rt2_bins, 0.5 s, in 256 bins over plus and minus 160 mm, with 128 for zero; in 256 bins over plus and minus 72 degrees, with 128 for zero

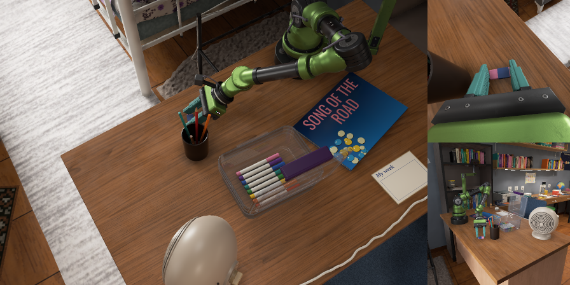R 322 -294 29, 28 -68 -68, -92 -38 0, 42. Camera 1067 -18 1172, -50 -14 -85, -23 97 -2

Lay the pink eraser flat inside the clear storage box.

0 134 183 183 128 128 136 157
